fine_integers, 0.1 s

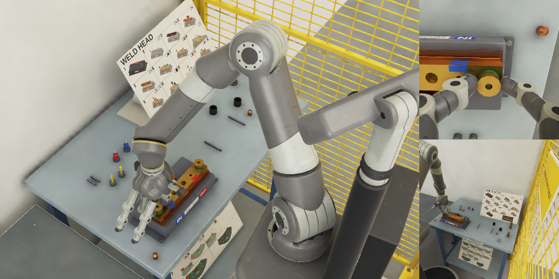R 470 -8 107, 0 0 -100, 18 98 0, 25, tips 0 -26 177, 30 125 157, 0 23 179, -30 124 157. Camera -69 748 1446, 29 -59 -75, -89 -45 0
47008,-812,10748,-2855,-31270,-7,2513,0,-2563,17651,3034,12467,15706,0,2280,17860,-3034,12418,15734

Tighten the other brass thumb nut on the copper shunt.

46989,-778,10749,-2859,-31269,-7,782,0,-998,17053,3034,12067,16006,0,151,16969,-3034,11918,16234
